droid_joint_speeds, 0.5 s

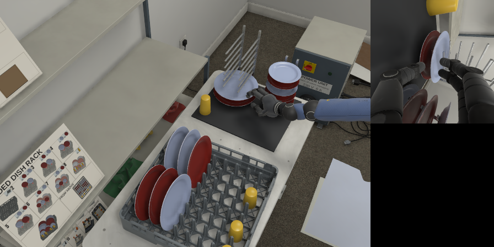R joints 63 67 -91 91 1 -32 93, 962 -594 848, 88 -13 -46, 46 -6 89, 32, tips 0 -28 177, 15 27 178, -15 26 178. Torso joints 720. Base. Camera 168 545 2219, 50 -43 -75, -67 -74 -1

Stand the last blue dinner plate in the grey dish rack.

[-0.02, -0.03, 0.02, -0.03, 0.04, -0.08, 0.04, 0.79, 0.000, 0.000, 0.000, 0.000, 0.000, 0.000, 0.000, 0.000, 0.000, 0.000, 0.000, 0.000, 0.000]
